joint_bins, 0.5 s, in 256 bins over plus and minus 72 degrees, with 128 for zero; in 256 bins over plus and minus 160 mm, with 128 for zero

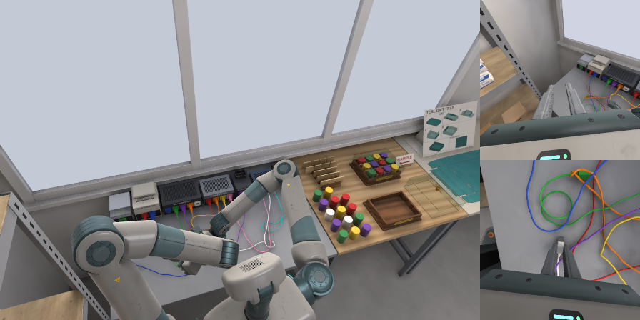R joints 101 25 -117 124 -102 56 -141, 487 -35 18, 9 19 -98, 89 -46 0, 15. L joints 154 13 -95 142 -64 101 -28, 366 155 403, 64 51 -57, 62 -79 0, 30. Torso joints 635. Base. Camera -183 212 1348, 61 -35 -71, -47 -88 3

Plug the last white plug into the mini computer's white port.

129 131 128 132 128 129 128 0 128 128 128 128 128 128 128 59 128 128 128 128
